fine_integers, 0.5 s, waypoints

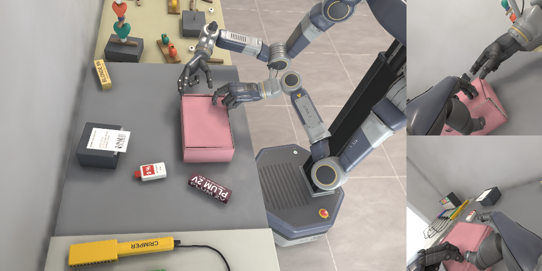R 539 -123 105, -19 94 -27, 98 20 3, 85, tips 15 20 124, 22 118 119, 4 123 122, -10 40 66, -22 39 59. L 475 -66 72, 47 -9 -88, -86 17 -48, 46, tips 15 -17 125, 24 -77 126, 6 -78 126, -10 -40 66, -21 -39 59. Base. Camera 788 624 888, -21 -56 -80, -97 22 10
53870,-12297,10541,-12186,-15409,-9623,8497,1455,2010,12450,2214,11758,11889,418,12256,12179,-964,4012,6625,-2166,3866,5925,47451,-6583,7154,-17562,21388,-5476,4601,1524,-1680,12457,2423,-7720,12590,640,-7842,12560,-978,-4003,6599,-2101,-3909,5925,0,0,0

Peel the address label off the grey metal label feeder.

54192,-13738,13089,-14603,-16350,-9515,8458,1482,2104,12433,2212,11740,11875,412,12218,12189,-967,4013,6638,-2150,3867,5930,48171,-5999,10555,-17552,21398,-5495,4491,1510,-1601,12420,2425,-7700,12592,634,-7688,12557,-984,-4010,6579,-2114,-3919,5872,5,7,5
